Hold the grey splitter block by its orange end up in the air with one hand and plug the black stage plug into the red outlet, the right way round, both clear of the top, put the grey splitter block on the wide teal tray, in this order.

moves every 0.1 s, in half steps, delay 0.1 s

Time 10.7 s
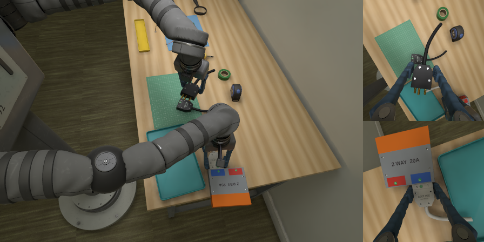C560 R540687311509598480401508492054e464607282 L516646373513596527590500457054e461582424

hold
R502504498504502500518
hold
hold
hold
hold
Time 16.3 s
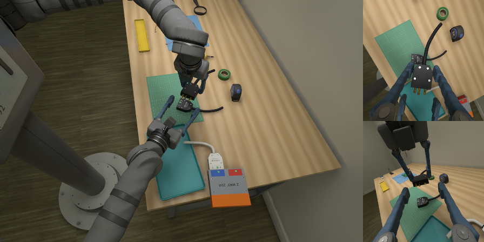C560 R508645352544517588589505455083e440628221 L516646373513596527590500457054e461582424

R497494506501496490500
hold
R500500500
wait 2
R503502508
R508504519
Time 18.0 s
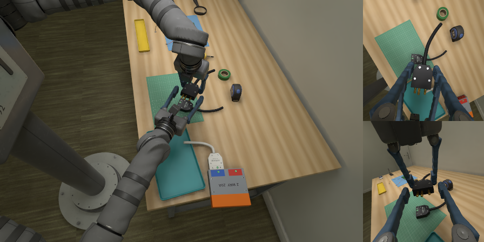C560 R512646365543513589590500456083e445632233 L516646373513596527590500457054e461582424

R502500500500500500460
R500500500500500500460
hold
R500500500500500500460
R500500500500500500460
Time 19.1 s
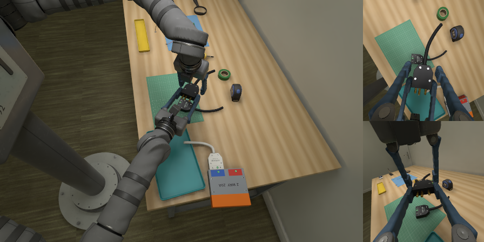C560 R513646365543513589590500456054e445632233 L516646373513596527590500457083e461582424

R500498502502502502500 L500500500498500502500
R500498502507502513500 L500502498493500507500
R500500500515504530500 L500504498487500513500
R500500500526508555500 L500508498482500516500
R500500500538512579500 L500508498480500518500
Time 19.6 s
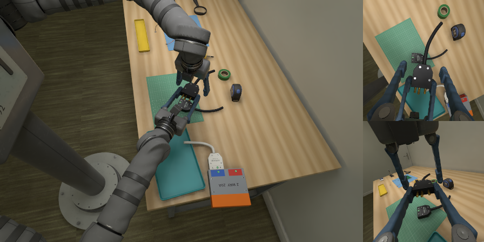C560 R513646365543513589589508455054e445633233 L516646372510597524590502457095e461583424

R500498500548516598500 L498508496480500518500
R500500500554518611500e468554519 L500508496480500518500
R500500500557518617500e461564524 L498508496480500520500
R500500500559518619500e456568531 L500508496478500520500
R500500500556518613500e456568537 L500508496478500520500
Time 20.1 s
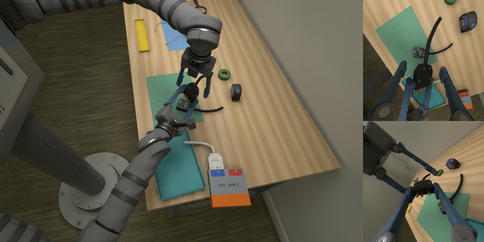C560 R513646365543514589555574461054e440641236 L516648372496599510590508457095e460586425

R500500500551518604500e458562538 L500506496478500518500
R500500500541514583500 L498508496480500518500
R500500500531510562500 L498506496482500518500
R500500498518506536500 L500504496487500513500
L500502498
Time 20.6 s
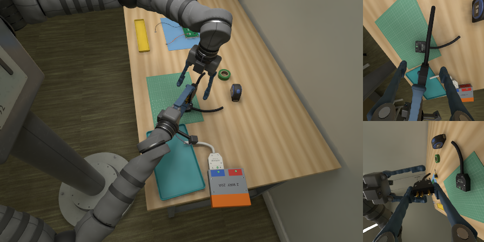C560 R513646365543514589488599490054e432652243 L516649371482598495588513455095e461589425

hold
L500500500500498500460
L500500500500498500460
L500500500500500500460
L500500500500500500460
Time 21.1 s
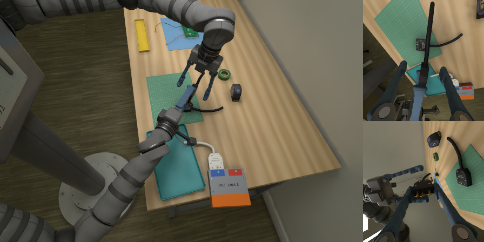C560 R513646365543514589481598494054e432653244 L516650371480598491588514455094e461590424

L500500502500500500460
L500500500500500500460
L500500500500500500463
hold
R502500500500502500524
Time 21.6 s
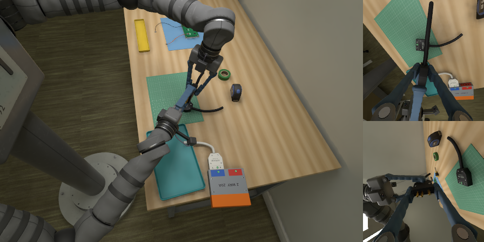C560 R512646365543514589481598494054e432653244 L516650371480598491588514455019e461590424

hold
hold
hold
hold
R498500500
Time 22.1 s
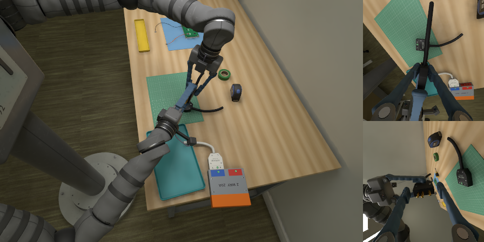C560 R513646365544514589481598494078e431654244 L516650371480598491588514455019e461590424

hold
hold
hold
R494498485
R485496468
R477494439 L498498500498500502500
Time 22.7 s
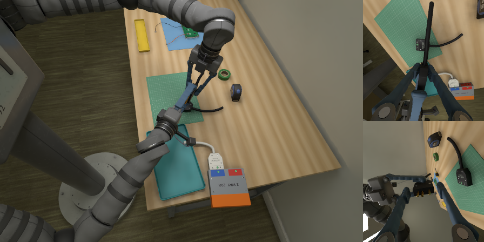C560 R512646364544514589481598494078e431654244 L516650371480597491588514455019e461590424

R473494415500502498485 L494496497494498501500
R488500394500504496500 L491494495487496505500
R507508384500508496500e460478411 L485490492481494506500
R531518381501512494500 L481488488475494507500
R550526379501514492500 L479484488473492507500
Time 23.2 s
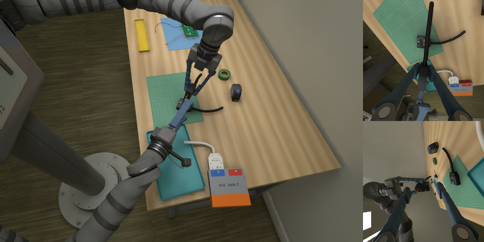C560 R510646345547513587482598495065e424652229 L514649370478596484589513456019e460591426

R560530378501516492500 L477484487471492507500
R566532378501518492500 L477484487471492509500
R568532379501518492500 L477484487469492509500
R566534378501518492500 L477484487469490509500
R566534377501518490500 L477484487469490509500
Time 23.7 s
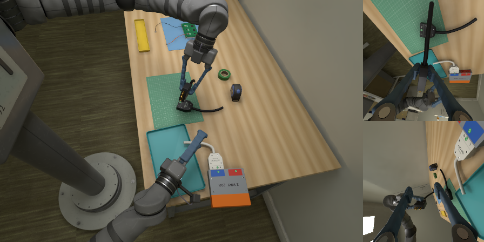C560 R522652320557510581487599497063e417650219 L510646367474589463591509459019e456597433

R566534377501518490500 L477484487471490509500
R566534378501518490500 L477482487471492509500
R566534378501520492500 L477484487471492509500
R566532378501520492500 L477484487469492509500
R566534378501520492500 L477484487469492509500
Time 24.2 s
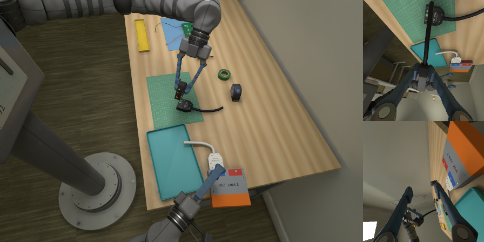C560 R536659294567505574493600499063e412655222 L505642364472578443593506463019e451604440

R566534378501518492500 L477482487469492509500
R563536384501518492500 L477482487469492509500
R555550401501516494500 L477482487471490509500
R547568425501514494500 L477482489471490509500
R531588457 L479482490471492507500
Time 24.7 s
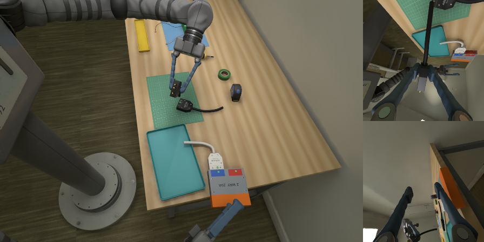C560 R549667271576501565499600500063e416656227 L500639362472562427595505468019e445613445

R520600484 L481484490473492507500
R510590501 L485488492477494506500
R505568507 L489492493483496504500
R502540504
R502522502
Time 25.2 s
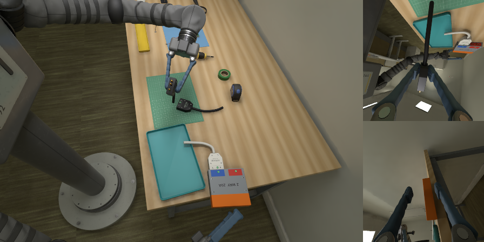C560 R552685268577499563500600501063e423657237 L497636360474548416596504472019e439620448

L498498500
hold
hold
hold
R499500510500502500500
R498500520
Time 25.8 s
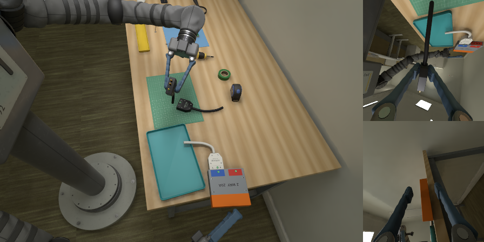C560 R552686268578500563500600500063e425656238 L496636360474547416596504472019e439621448

R500500536500502500500
R505500545500502500500
R515502548
R523500545500502500500
R530500540
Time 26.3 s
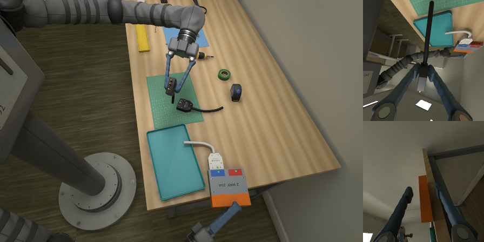C560 R553686274579500562500600500063e423659241 L496636360474547416596504472019e439621448

R531500532
R528500523
R520500516
hold
R506500505
